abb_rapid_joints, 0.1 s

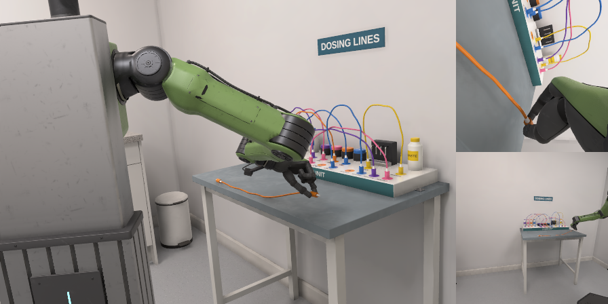R joints -24 60 114 -107 63, 259 -554 863, -51 -45 -74, 54 -83 13, 2, tips 15 34 124, 16 58 126, 7 44 63, -10 43 56. Torso joints 697. Base. Camera -822 -322 1220, 98 0 -19, -2 -100 -9
MoveAbsJ [-24.1,59.8,114.4,-106.9,63.1], vmax, fine, tool0;
g_MoveTo 2.0;
Set_thumb [14.7,34.2,124.3];
Set_index [16.2,58.3,125.8];
Set_middle [6.9,44.2,63.3];
Set_ring [-10.4,42.8,55.8];
Set_torso [696.5];
Set_base [0.0,0.0,0.0];

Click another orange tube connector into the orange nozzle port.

MoveAbsJ [-19.7,63.8,116.3,-106.7,66.6], vmax, fine, tool0;
g_MoveTo 0.0;
Set_thumb [15.7,42.0,122.0];
Set_index [16.7,50.3,122.7];
Set_middle [6.9,45.0,63.2];
Set_ring [-10.3,42.8,55.4];
